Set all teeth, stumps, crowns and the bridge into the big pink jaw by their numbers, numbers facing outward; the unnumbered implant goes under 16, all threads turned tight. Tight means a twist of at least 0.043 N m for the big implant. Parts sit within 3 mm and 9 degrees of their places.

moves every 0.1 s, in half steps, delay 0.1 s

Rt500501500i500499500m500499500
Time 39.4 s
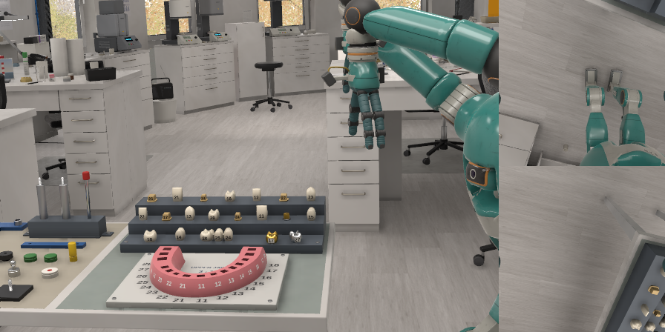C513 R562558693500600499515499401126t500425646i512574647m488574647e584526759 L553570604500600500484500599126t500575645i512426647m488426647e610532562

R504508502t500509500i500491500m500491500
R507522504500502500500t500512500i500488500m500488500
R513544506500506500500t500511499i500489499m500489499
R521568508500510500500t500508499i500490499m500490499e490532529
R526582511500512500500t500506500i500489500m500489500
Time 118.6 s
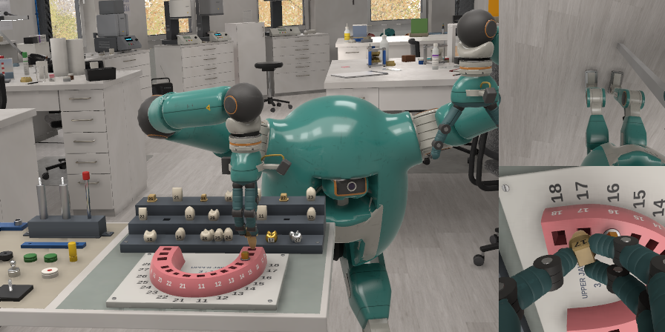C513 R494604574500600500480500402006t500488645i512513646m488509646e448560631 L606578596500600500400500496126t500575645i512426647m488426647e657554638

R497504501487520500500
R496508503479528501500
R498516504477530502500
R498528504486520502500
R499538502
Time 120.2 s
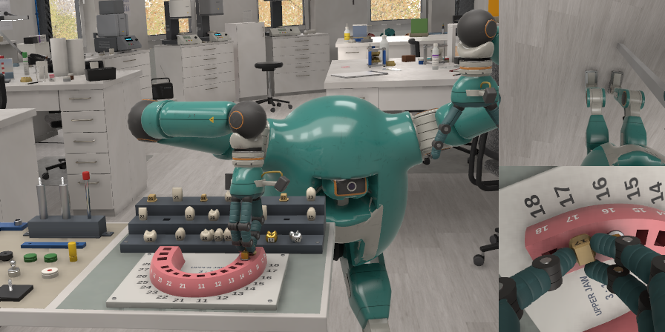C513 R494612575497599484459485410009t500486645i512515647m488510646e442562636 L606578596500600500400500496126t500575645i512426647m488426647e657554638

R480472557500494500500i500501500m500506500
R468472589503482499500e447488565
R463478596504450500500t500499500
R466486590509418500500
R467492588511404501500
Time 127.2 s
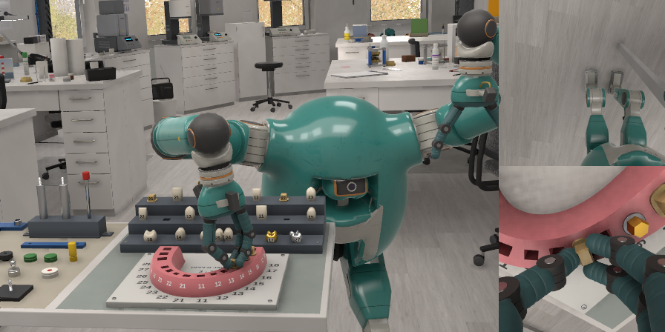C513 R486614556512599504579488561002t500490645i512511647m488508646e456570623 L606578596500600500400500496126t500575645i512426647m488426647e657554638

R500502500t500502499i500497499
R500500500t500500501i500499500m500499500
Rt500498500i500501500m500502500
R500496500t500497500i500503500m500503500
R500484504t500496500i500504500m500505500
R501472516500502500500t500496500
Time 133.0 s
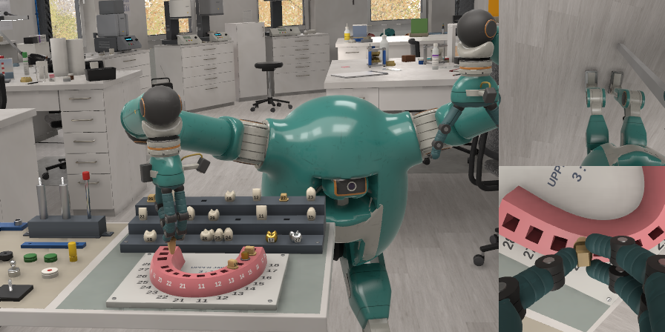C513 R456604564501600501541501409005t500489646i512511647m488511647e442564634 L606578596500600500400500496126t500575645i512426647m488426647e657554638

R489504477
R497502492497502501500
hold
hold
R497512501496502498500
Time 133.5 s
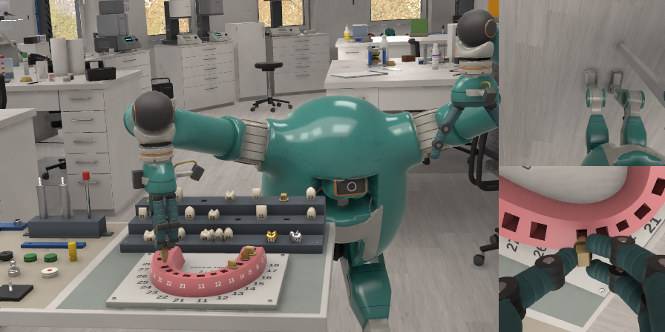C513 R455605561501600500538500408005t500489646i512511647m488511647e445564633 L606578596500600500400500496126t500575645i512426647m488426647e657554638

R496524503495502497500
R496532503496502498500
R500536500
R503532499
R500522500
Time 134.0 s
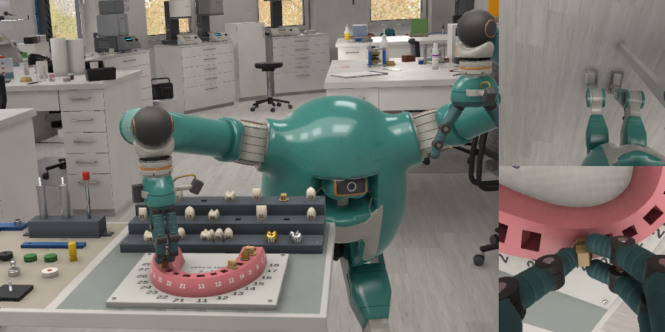C513 R455613561502600498537497407005t500489646i512511647m488511646e441567635 L606578596500600500400500496126t500575645i512426647m488426647e657554638

hold
R500502500
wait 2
Rt500503499i500498499m500498499
R500500500t500499500i500499500m500499500
R500498500t500498500i500501500m500502500
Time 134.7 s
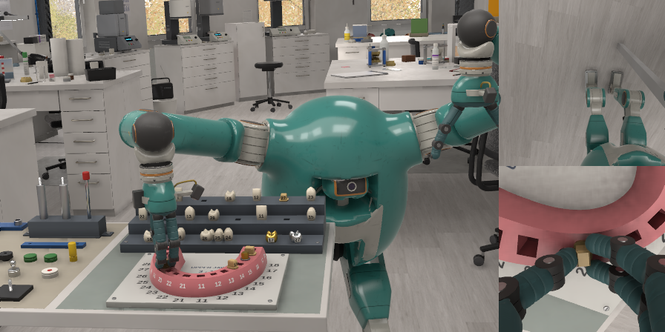C513 R455614562502600497537497407005t500489645i512511647m488511647e440567635 L606578596500600500400500496126t500575645i512426647m488426647e657554638

R500496500t500497500i500503500m500503500
R498486504t500497500i500504500m500504500
R497474514t500492500i500508500m500508500
R491464545i500506500m500506500
R485460580
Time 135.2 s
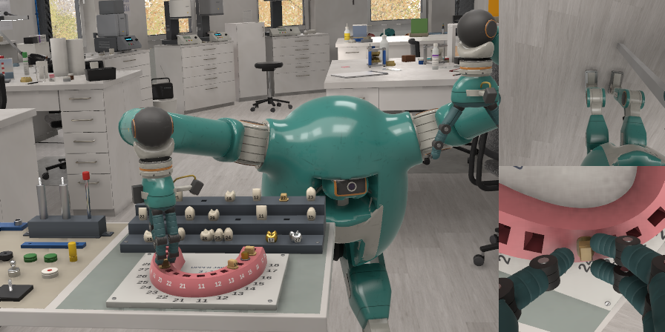C513 R454610564502600497537497407018t500482646i512517647m488517647e437566639 L606578595500600500400500496126t500575645i512426647m488426647e657554638

R479466604501508498500
R477476612501518498500m500501500
R477484616503524499500
R478488619503528499500
R478492619503530499500
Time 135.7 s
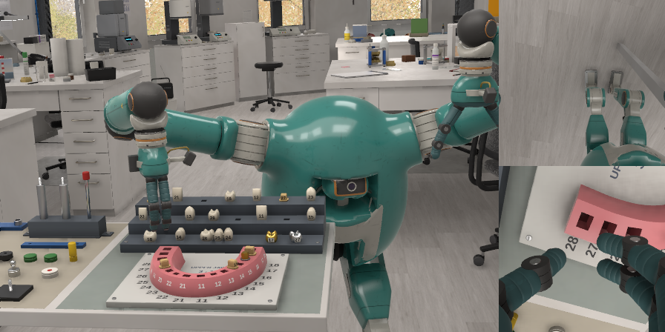C513 R448602593501600497524497403024t500479646i512520647m488520647e422565665 L606578596500600500400500496126t500575645i512426647m488426647e657554638

R476494618504528500500
R476494618504528500500
R476496618503528499500e483522605
R476498618503530499500e490526609
R477500616504528497500e504510616
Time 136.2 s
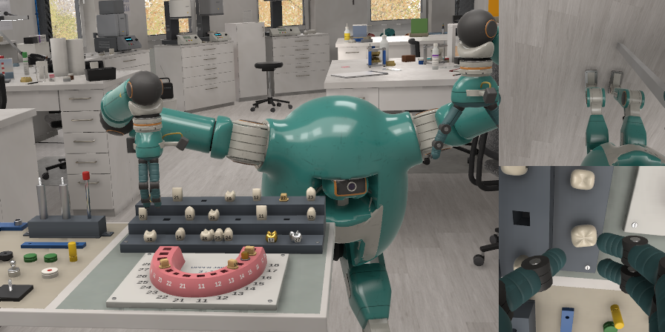C513 R442601626500600498497498400024t500479646i512520647m488520647e416569695 L606578596500600500400500496126t500575645i512426647m488426647e657554638

R476502614503516499500e516504620
R480504602
R486510572
R493512541503500499500
R496508516
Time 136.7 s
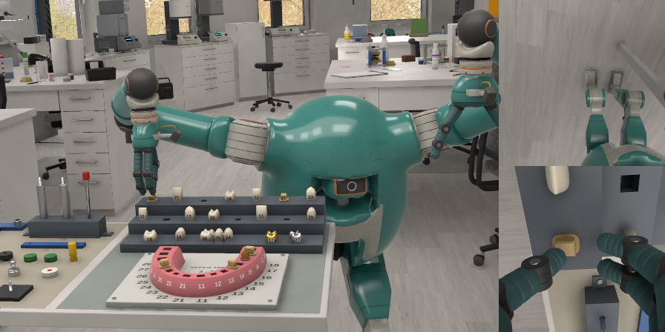C513 R437602652500600499486499401024t500479646i512520647m488520647e420572720 L606578596500600500400500496126t500575645i512426647m488426647e657554638

R498502504
R500500500
hold
hold
R502508501
R501518503499502502500
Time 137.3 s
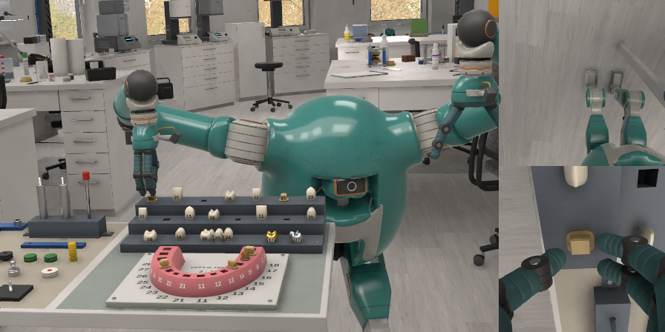C513 R437604653501600500486500401024t500479646i512520647m488520647e420572721 L606578596500600500400500496126t500575645i512426647m488426647e657554638

R501522503
R501518503
R500510500
hold
R500502500
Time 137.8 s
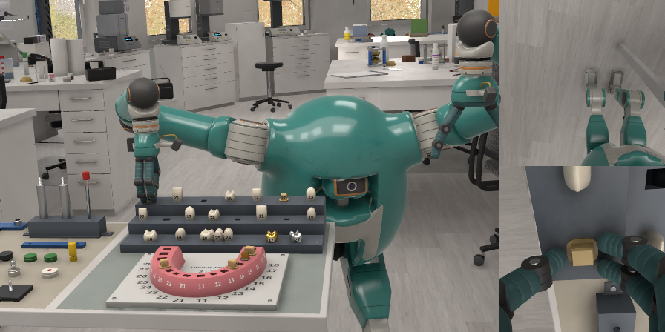C513 R437607654500600499485499401024t500479646i512520647m488520647e421572723 L606578596500600500400500496126t500575645i512426647m488426647e657554638

hold
Rt500505500i500495500m500496500
Rm500495500
Rt500505500i500495500m500495500
Rt500505500i500495500m500495500
Rt500505500i500499500m500495500
Rt500501500m500495500
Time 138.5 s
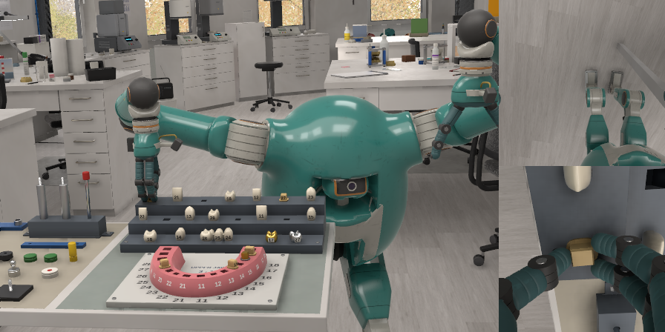C513 R437607654500600499485499401013t500484646i512515647m488514647e421572723 L606578596500600500400500496126t500575645i512426647m488426647e657554638

Rt500502499i500497499m500499499
Rt500506498i500494498m500497498
R500500500t500507497i500493498m500497498
R498486499i500494498e496506491
R499470497t500505498i500495498
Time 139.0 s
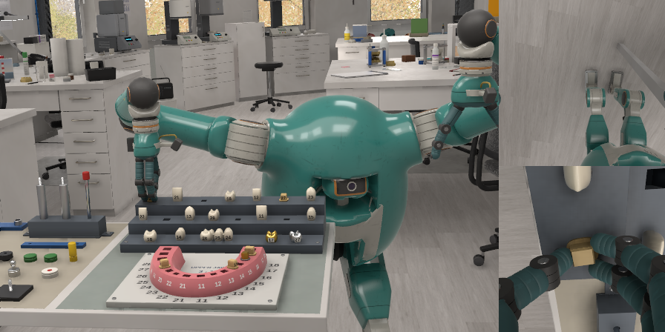C513 R437606654500600500485500401011t500485645i512515647m488512646e421573722 L606578596500600500400500496126t500575645i512426647m488426647e657554638

R501452494t500504499m500498500
R504444484e495472466
R510450449502502501500e489460436
R516464414502510501500e482468399
R519484391500538500500e484480380
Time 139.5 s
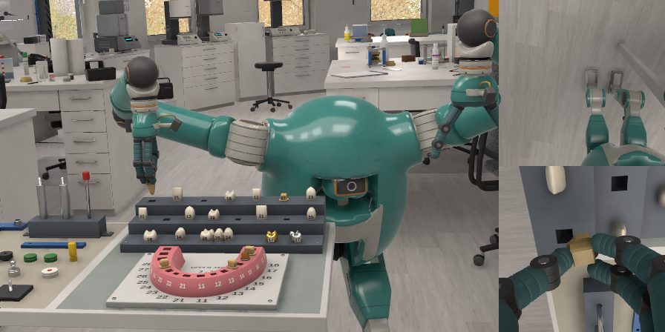C513 R439594643500600500482500402011t500485646i512515647m488512647e418566707 L606578596500600500400500496126t500575645i512426647m488426647e657554638

R521502383500568500500m500499499
R524514380500580500500
R524520378499582502500t500505498i500494498m500498499
R524524378499578502500t500506498
R523524379497572501500
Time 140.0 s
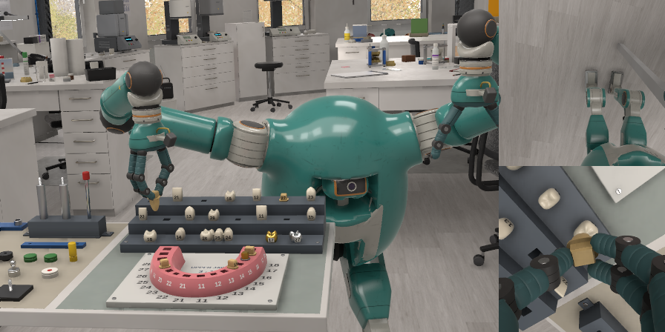C513 R445597610500600501423501436011t500485646i512515647m488512646e419565673 L606578596500600500400500496126t500575645i512426647m488426647e657554638

R522524381497568501500
R521524383497564501500t500505498e541514397
R521524387497554501500e547510407
R519520400497542501500e549510417
R512514428499528502500e540506442
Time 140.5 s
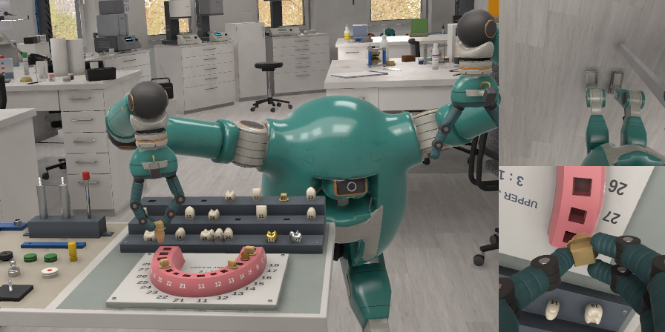C513 R451603579501600501401501486010t500486646i512515647m488512646e431569645 L606578596500600500400500496126t500575645i512426647m488426647e657554638

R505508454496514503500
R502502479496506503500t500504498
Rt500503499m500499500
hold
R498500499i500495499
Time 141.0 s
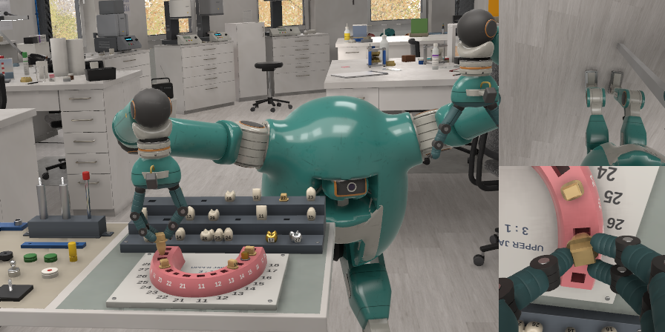C513 R452604573500600500400500492011t500485646i512515647m488512646e434570641 L606578596500600500400500496126t500575645i512426647m488426647e657554638

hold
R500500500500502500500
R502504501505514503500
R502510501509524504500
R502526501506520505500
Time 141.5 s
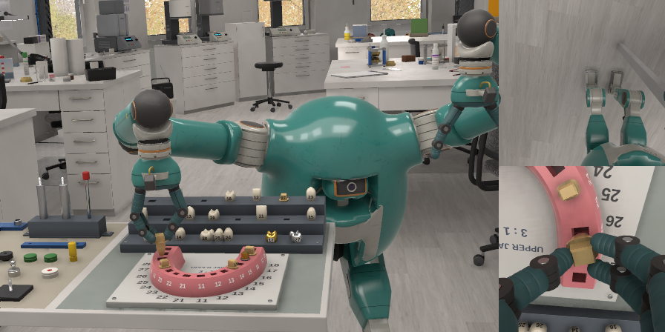C513 R452605573499600503400499502011t500485646i512515647m488512646e436570639 L606578596500600500400500496126t500575645i512426647m488426647e657554638

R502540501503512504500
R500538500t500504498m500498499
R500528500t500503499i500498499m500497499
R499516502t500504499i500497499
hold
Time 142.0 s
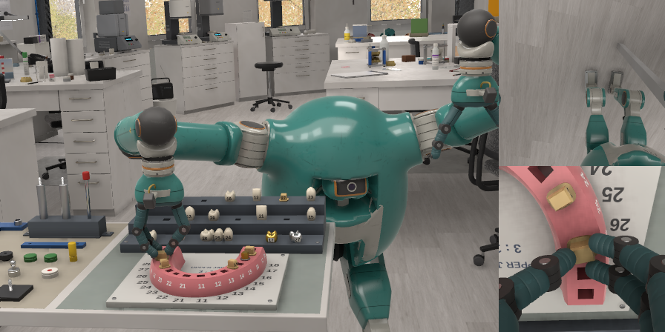C513 R453613573497600504400497507009t500486645i512515647m488509646e434573639 L606578596500600500400500496126t500575645i512426647m488426647e657554638

Ri500492497m500500501
Rm500499500
Rt500505498i500494498
R500500500t500502500i500498500m500500499
Rt500499500i500501500m500501500
R498498499t500498500i500502500m500503500
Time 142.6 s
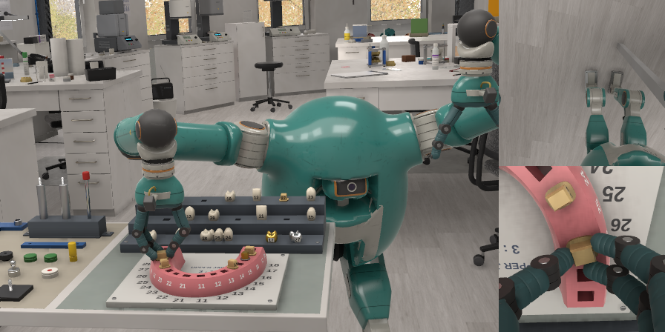C513 R453613573497600504400497507010t500485646i512515647m488508645e434573640 L606578596500600500400500496126t500575645i512426647m488426647e657554638

R500494500t500497500i500503500m500504501
R507484504t500496500i500505500m500505501
R519472512t500493500i500506500m500510501
R550464534t500495499i500504499
R581464557501494498500m500507500
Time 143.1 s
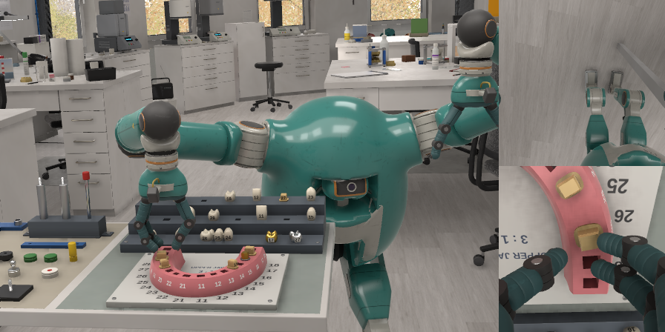C513 R458608577497600504400497507025t500478646i512521647m488518646e434571640 L606578595500600500400500496126t500575645i512426647m488426647e657554638

R595476566500462491500
R597488569501428485500e490492515
R601496571502412483500e498494504
R606498574505408482500e506500492
R610502575508410484500e519504476
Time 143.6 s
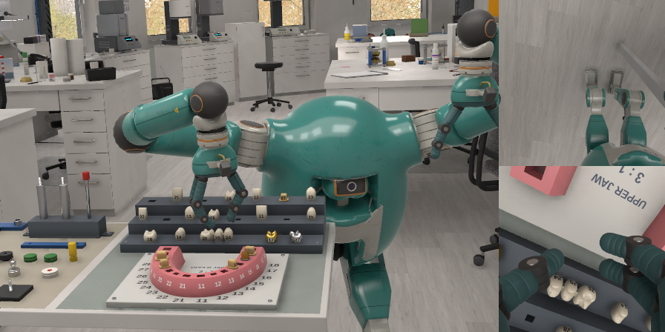C513 R486604596505600506415508447027t500477645i512522646m488521646e433569642 L606578596500600500400500496126t500575645i512426647m488426647e657554638

R611502574510418485500e530508463
R612504575511424488500e541506454
R611504574512428490500
R605502571511438492500
R596502566510452494500
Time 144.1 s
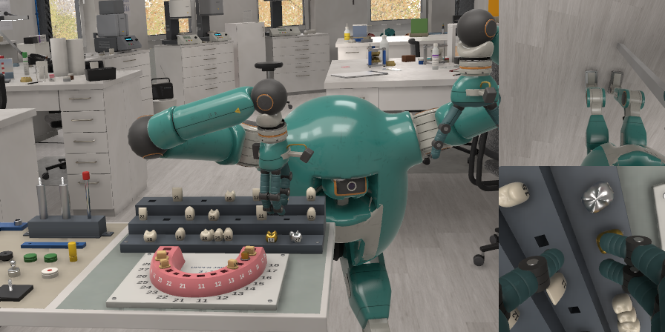C513 R516605616506598519470520407027t500477645i512522646m488521646e446571629 L606578596500600500400500496126t500575645i512426647m488426647e657553638

R571502549506468496500
R545502531504482497500
R520502514
R505500503
hold
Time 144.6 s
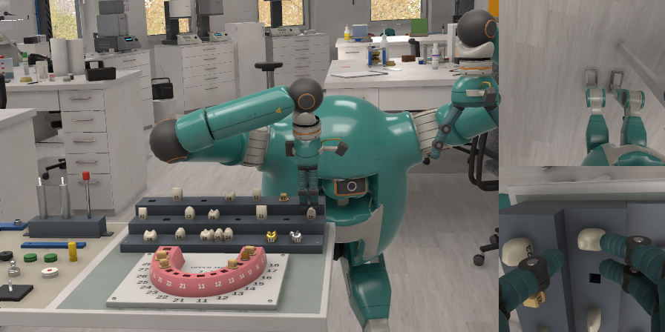C513 R527605624504597523487524404027t500477645i512522646m488521646e455571623 L606578596500600500400500496126t500575645i512426647m488426647e657553638

hold
R502514496502500501500
R501526494
R500530496
R500526500
R500516500
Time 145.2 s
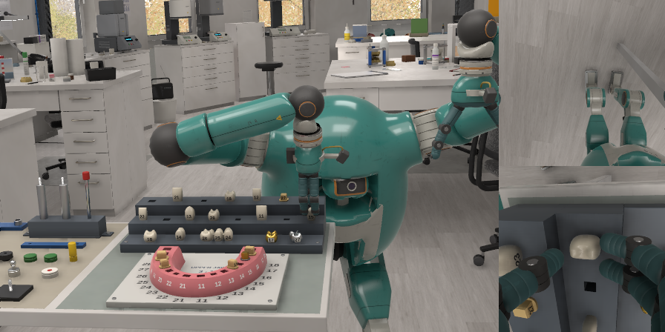C513 R527610623504597524487525404027t500477645i512522646m488521646e455575622 L606578596500600500400500496126t500575645i512426647m488426647e657553638

hold
Rt500500501
hold
Rt500503500i500496500m500496500
Rt500505500i500495500
Rt500505500m500496500
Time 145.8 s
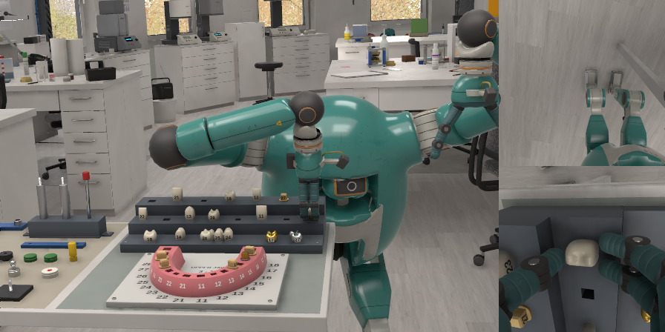C513 R527612623504597524487524404021t500480646i512519647m488518646e455575622 L606578596500600500400500496126t500575645i512426647m488426647e657553638

Rt500499500i500495500m500496500
Rt500499500i500499500m500496500
Ri500501500m500495500
Ri500501500m500495500
Rt500503499i500498499m500499499
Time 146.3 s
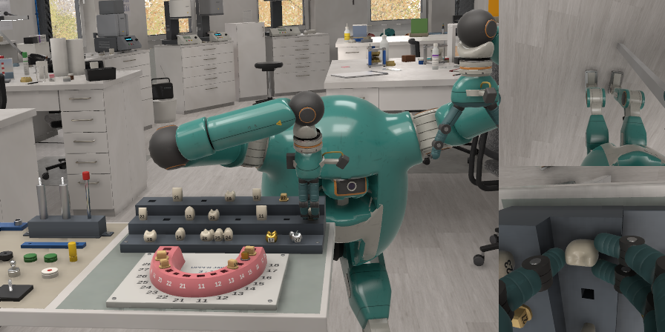C513 R527612623504597524486524404020t500479646i512518647m488514647e455575622 L606578596500600500400500496126t500575645i512426647m488426647e657553638

Rt500505498i500496499m500499499
hold
R500498500t500504499
R500486500m500498499
R500470500i500496499
